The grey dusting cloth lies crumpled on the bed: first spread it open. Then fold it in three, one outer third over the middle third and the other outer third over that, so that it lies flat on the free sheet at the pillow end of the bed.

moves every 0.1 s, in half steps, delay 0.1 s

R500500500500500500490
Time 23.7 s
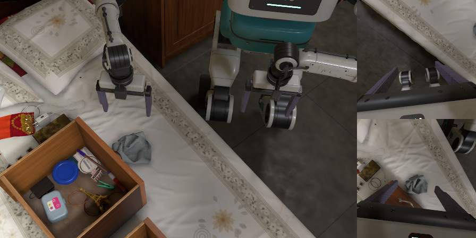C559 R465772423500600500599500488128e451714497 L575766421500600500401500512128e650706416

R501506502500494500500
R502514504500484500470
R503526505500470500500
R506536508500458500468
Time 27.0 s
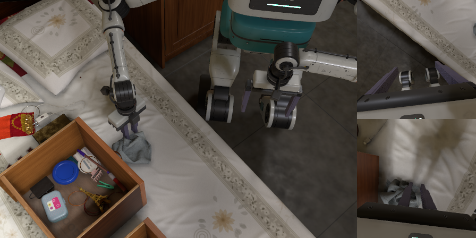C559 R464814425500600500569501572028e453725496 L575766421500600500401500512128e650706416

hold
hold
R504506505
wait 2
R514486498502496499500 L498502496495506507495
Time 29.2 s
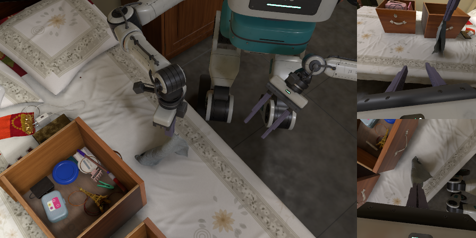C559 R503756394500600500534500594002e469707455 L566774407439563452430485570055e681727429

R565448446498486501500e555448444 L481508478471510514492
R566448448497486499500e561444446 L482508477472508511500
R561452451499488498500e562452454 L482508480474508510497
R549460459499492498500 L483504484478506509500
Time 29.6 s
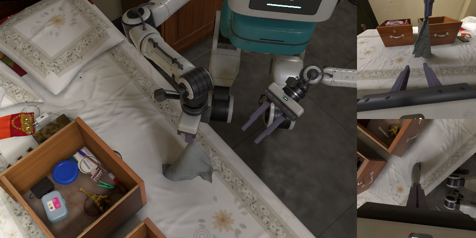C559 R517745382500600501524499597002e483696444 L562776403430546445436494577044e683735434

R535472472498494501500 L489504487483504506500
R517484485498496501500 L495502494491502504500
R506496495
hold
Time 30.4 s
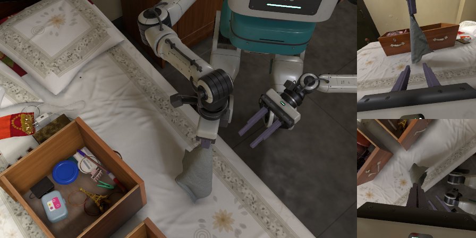C559 R524740377500600500521500598002e489693440 L560777400427538443438500579044e683739436

hold
hold
hold
hold
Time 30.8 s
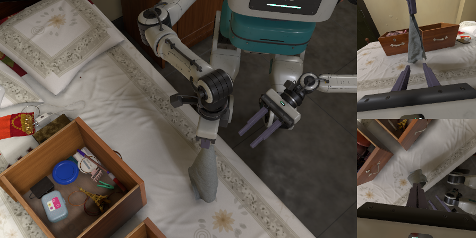C559 R524740377500600500521500598002e489693440 L560777400427538443438500579044e683739436

hold
hold
hold
hold
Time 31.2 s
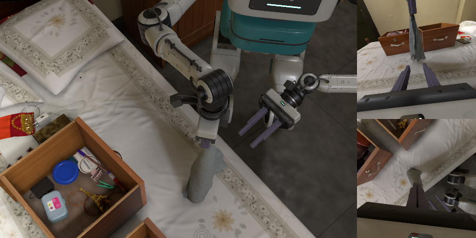C559 R524740377500600500521500598002e489693440 L560777400427538443438500578044e683739436

hold
hold
hold
hold
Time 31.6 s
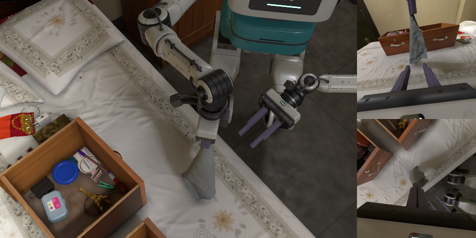C559 R524740377500600500521500598002e489693440 L560777400427538443438500579044e683739436

hold
hold
hold
hold
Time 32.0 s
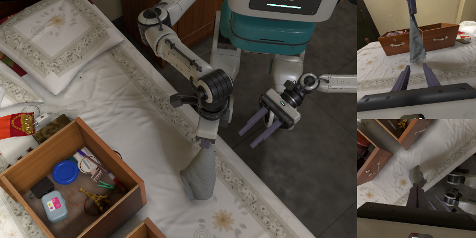C559 R524740377500600500521500598002e489693440 L560777400427538443438500579044e683739436

hold
hold
hold
hold
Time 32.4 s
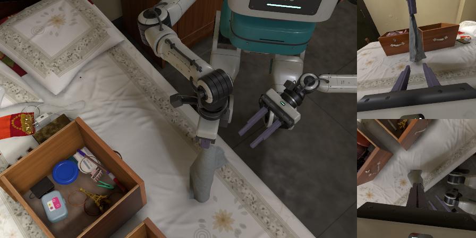C559 R524740377500600500521500598002e489693440 L560777400427538443438500579044e683739436

hold
hold
hold
hold
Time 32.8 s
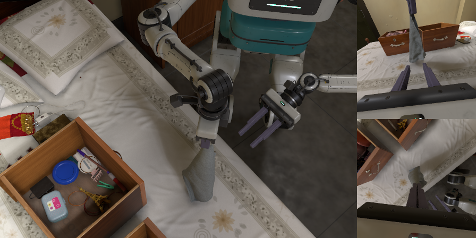C559 R524740377500600500521500598002e489693440 L560777400427538443438500579044e683739436

hold
hold
hold
hold
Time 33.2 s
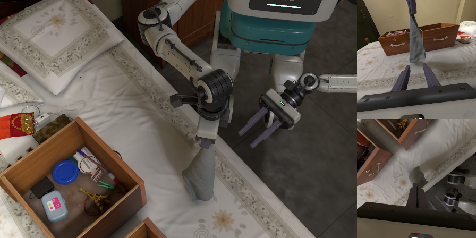C559 R524740377500600500521500598002e489693440 L560777400427538443438500579044e683739436

hold
hold
hold
hold
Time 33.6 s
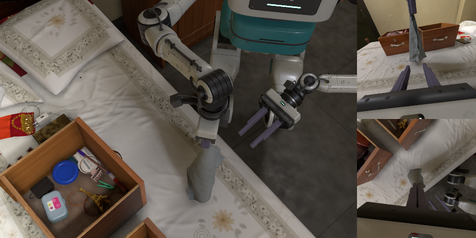C559 R524740377500600500521500598002e489693440 L560777400427538443438500579044e683739436

hold
hold
hold
hold
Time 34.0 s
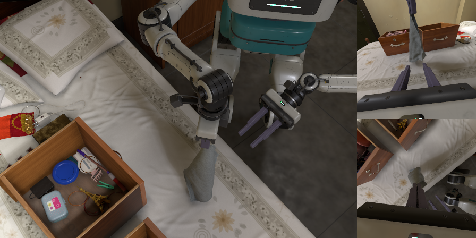C559 R524740377500600500521500598002e489693440 L560777400427538443438500579044e683739436

hold
hold
hold
hold
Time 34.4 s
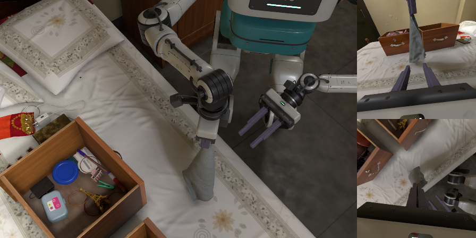C559 R524740377500600500521500598002e489693440 L560777400427538443438500579044e683739436

hold
hold
hold
hold
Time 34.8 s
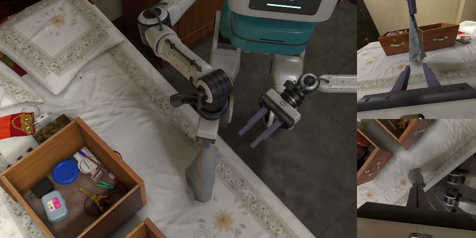C559 R524740377500600500521500598002e489693440 L560777400427538443438500579044e683739436

hold
hold
hold
hold
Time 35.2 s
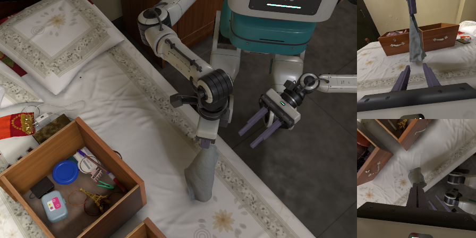C559 R524740377500600500521500598002e489693440 L560777400427538443438500579044e683739436

hold
hold
hold
hold
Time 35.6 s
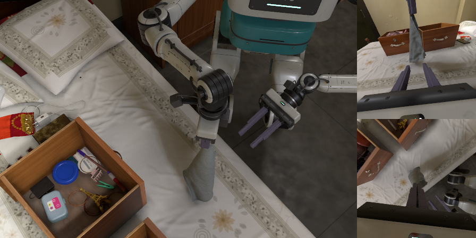C559 R524740377500600500521500598002e489693440 L560777400427538443438500579044e683739436

hold
hold
hold
hold
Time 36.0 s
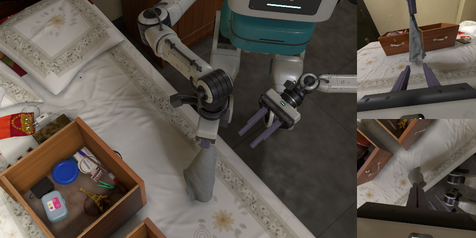C559 R524740377500600500521500598002e489693440 L560777400427538443438500579044e683739436

hold
hold
hold
hold
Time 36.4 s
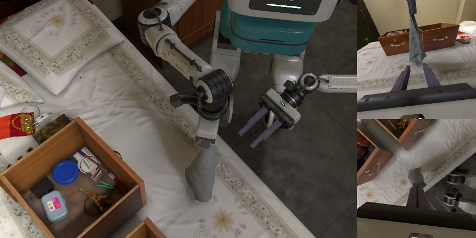C559 R524740377500600500521500598002e489693440 L560777400427538443438500579044e683739436

hold
hold
hold
hold
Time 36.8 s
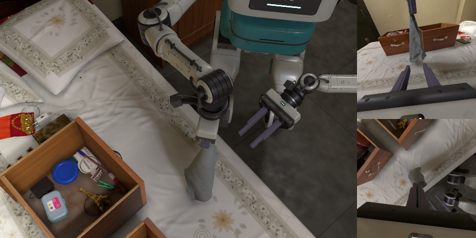C559 R524740377500600500521500598002e489693440 L560777400427538443438500579044e683739436

hold
hold
hold
hold
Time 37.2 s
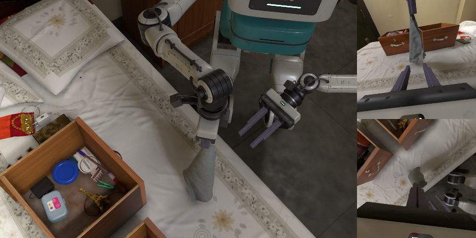C559 R524740377500600500521500598002e489693440 L560777400427538443438500579044e683739436

hold
hold
hold
hold
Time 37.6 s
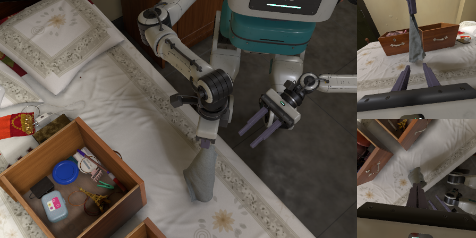C559 R524740377500600500521500598002e489693440 L560777400427538443438500579044e683739436

hold
hold
hold
hold
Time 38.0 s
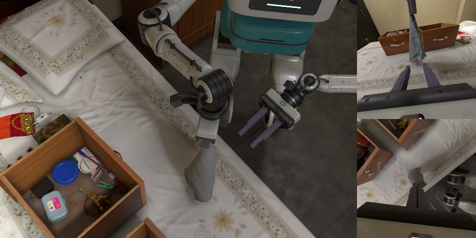C559 R524740377500600500521500598002e489693440 L560777400427538443438500579044e683739436

hold
hold
L480506494500496500496
L458514487500494500489e448520485
L439522480500490500500e428528484
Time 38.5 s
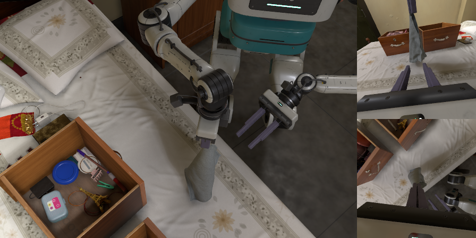C559 R524740377500600500521500598002e489693440 L555779399429538441436500577044e677741434

L432526475500488500488e418532486
L440526471500492500500e427526491
L451524468e446514493
L464518471e460506495
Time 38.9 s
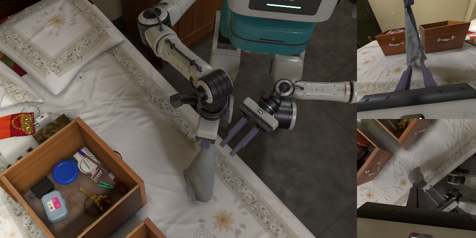C559 R524740377500600500521500598002e489693440 L542784392432538437432500573032e662747432

L473514475500500500500e470502497
L484508485
hold
hold
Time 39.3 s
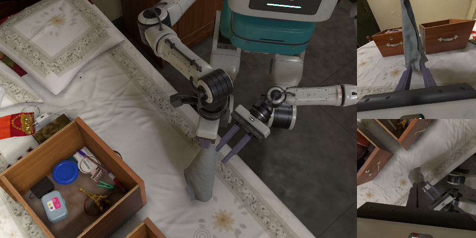C559 R524740377500600500521500598002e489693440 L538786389432537437432500573032e658747432

hold
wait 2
L500500500500500500468
hold
hold
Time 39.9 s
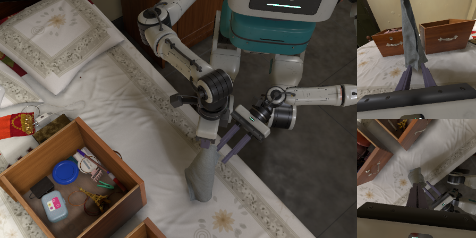C559 R524740377500600500521500598002e489693440 L538786389432538437432500573032e658747432

hold
hold
hold
hold
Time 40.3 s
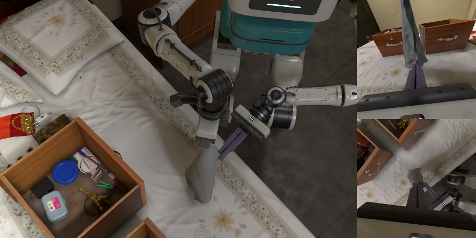C559 R524740377500600500521500598002e489693440 L538786389432538437432500573002e658747432

hold
hold
hold
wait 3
R497504488498488501500 L512480497505500491500
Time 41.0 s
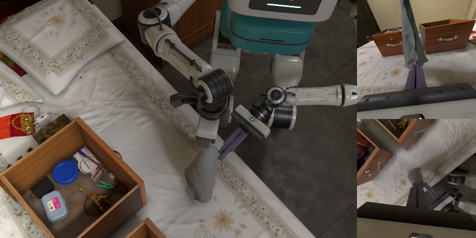C559 R524740377500600500521500598002e489693440 L538786389432538437432500573002e658747432

R495508476497474504500 L522458496511502481500
R495514467496462506500 L530444494516504474500
R493516461493456508500 L537436493521506470500e510378446
R492518460493454508500 L539430493522508467500e509366454
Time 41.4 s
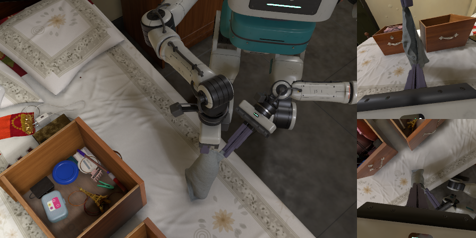C559 R523742371497600498499502600002e493693438 L543777388438552442433503574002e660728422

R492516460495454509500 L539430494524508466500e502372468
R493516457495452509500 L541428493525508468500e498382481
R493516457495452509500 L541426493525508468500
R491520458496452511500 L539428494524510466500
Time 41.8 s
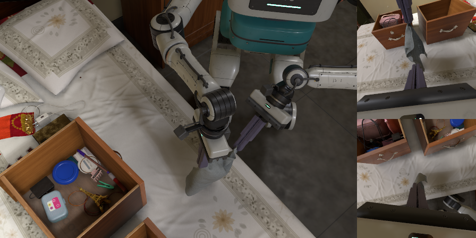C559 R521746362493599493463504593002e500694435 L552761387450575457439505579002e661702417

R491530462496454511500 L533444500523510469500
R481558485499470507500 L512500512516512474500
R474584510504486503500 L491558527510514480500
R466596530e446544517 L475590536504514485500
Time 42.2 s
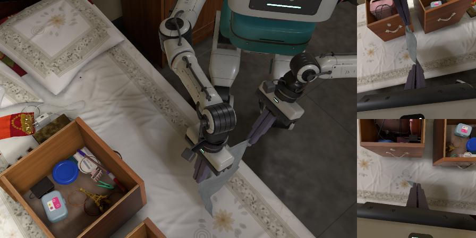C559 R518756357489599490439502580002e500700435 L557755388465589472447506585002e654696416

R463590542503498501500 L467590542501514488500
R457582554 L462584550499514489500e447528497
R454580557 L459580553498514492500
R453578560 L457578554499514494500
